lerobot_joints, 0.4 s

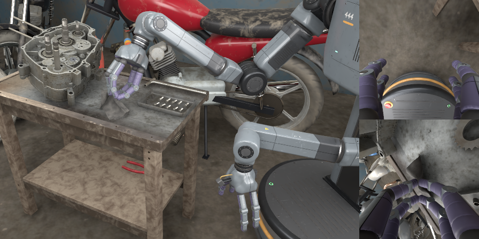R joints 33 8 4 93 24 -94 172, 796 -311 720, 54 27 -80, -81 -8 -58, 0, tips 22 -10 177, 22 7 175, -22 5 176, -22 -7 175. L joints -6 -6 -33 95 -8 -93 123, 452 5 375, 0 0 -100, 0 -100 0, 151, tips 22 88 176, 22 -88 176, -22 -88 176, -22 88 176. Torso joints 386. Camera 943 741 1248, -29 -80 -52, -94 33 2
{"right_j1.pos": 33.3, "right_j2.pos": 7.9, "right_j3.pos": 4.2, "right_j4.pos": 92.8, "right_j5.pos": 23.5, "right_j6.pos": -93.5, "right_j7.pos": 172.2, "right_grip.pos": 0, "right_thumb_x.pos": 22.2, "right_thumb_y.pos": -9.5, "right_thumb_z.pos": 177.2, "right_index_x.pos": 22.1, "right_index_y.pos": 7.2, "right_index_z.pos": 175.3, "right_middle_x.pos": -22.1, "right_middle_y.pos": 5.3, "right_middle_z.pos": 175.7, "right_ring_x.pos": -22.1, "right_ring_y.pos": -7.4, "right_ring_z.pos": 175.5, "left_j1.pos": -6.0, "left_j2.pos": -6.0, "left_j3.pos": -33.5, "left_j4.pos": 95.3, "left_j5.pos": -8.3, "left_j6.pos": -93.5, "left_j7.pos": 122.5, "left_grip.pos": 100, "left_thumb_x.pos": 22.1, "left_thumb_y.pos": 87.6, "left_thumb_z.pos": 175.9, "left_index_x.pos": 22.1, "left_index_y.pos": -87.7, "left_index_z.pos": 175.8, "left_middle_x.pos": -22.1, "left_middle_y.pos": -87.7, "left_middle_z.pos": 175.8, "left_ring_x.pos": -22.1, "left_ring_y.pos": 87.7, "left_ring_z.pos": 175.8, "t1.pos": 385.7}

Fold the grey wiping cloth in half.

{"right_j1.pos": 33.3, "right_j2.pos": 7.9, "right_j3.pos": 4.2, "right_j4.pos": 92.8, "right_j5.pos": 23.5, "right_j6.pos": -93.5, "right_j7.pos": 172.2, "right_grip.pos": 0, "right_thumb_x.pos": 21.8, "right_thumb_y.pos": 16.4, "right_thumb_z.pos": 162.6, "right_index_x.pos": 22.1, "right_index_y.pos": -25.4, "right_index_z.pos": 156.5, "right_middle_x.pos": -22.1, "right_middle_y.pos": -26.5, "right_middle_z.pos": 156.2, "right_ring_x.pos": -22.1, "right_ring_y.pos": 24.3, "right_ring_z.pos": 156.6, "left_j1.pos": -6.0, "left_j2.pos": -6.0, "left_j3.pos": -33.5, "left_j4.pos": 95.3, "left_j5.pos": -8.3, "left_j6.pos": -93.5, "left_j7.pos": 122.5, "left_grip.pos": 100, "left_thumb_x.pos": 22.1, "left_thumb_y.pos": 87.6, "left_thumb_z.pos": 175.9, "left_index_x.pos": 22.1, "left_index_y.pos": -87.7, "left_index_z.pos": 175.8, "left_middle_x.pos": -22.1, "left_middle_y.pos": -87.7, "left_middle_z.pos": 175.8, "left_ring_x.pos": -22.1, "left_ring_y.pos": 87.7, "left_ring_z.pos": 175.8, "t1.pos": 385.7}
